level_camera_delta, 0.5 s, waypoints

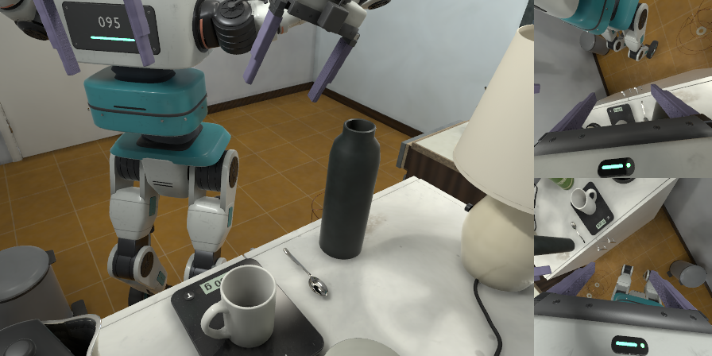R -257 190 617, 16 98 -8, -97 17 15, 128. L 33 238 651, -42 91 5, 86 37 35, 128. Camera 539, 1 56 83, 100 -1 0

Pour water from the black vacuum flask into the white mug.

R523512480495498490500 L544529522512467522500
